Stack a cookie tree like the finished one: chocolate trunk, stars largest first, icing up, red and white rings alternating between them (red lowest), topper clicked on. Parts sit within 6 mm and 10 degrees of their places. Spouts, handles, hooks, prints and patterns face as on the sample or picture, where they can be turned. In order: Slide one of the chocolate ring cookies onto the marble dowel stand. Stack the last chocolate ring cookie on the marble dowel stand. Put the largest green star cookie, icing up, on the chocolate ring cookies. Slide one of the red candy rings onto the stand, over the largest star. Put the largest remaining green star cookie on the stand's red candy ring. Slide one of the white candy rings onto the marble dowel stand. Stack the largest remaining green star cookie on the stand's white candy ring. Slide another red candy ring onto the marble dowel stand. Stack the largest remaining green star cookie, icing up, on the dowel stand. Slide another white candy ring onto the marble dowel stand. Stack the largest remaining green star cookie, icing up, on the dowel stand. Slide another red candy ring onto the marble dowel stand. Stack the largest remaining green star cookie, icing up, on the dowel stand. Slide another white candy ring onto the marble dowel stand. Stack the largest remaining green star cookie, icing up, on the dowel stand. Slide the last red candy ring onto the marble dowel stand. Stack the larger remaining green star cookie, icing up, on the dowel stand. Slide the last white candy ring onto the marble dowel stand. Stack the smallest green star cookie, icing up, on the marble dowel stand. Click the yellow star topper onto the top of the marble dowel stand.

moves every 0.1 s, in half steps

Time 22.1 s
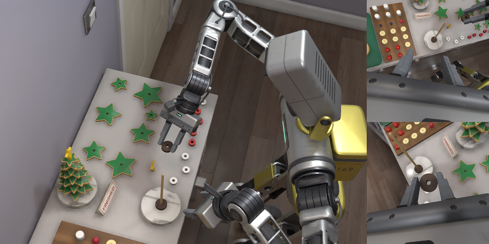C557 R510842446464575444416500555035e551803547 L528807386457582538566500575055e598799323

R492434420500494500500e469458430
R491442416500492500500e470464424
R490456412e471474420
R491474414498496502500e475480419
R492496432
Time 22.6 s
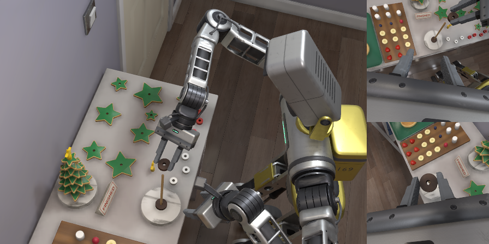C557 R508831425466575442414500550035e543795526 L528807385457582538566500575055e598799323

R495514458
R497514482
R499504494500498500500
R500500500
hold
R500502500
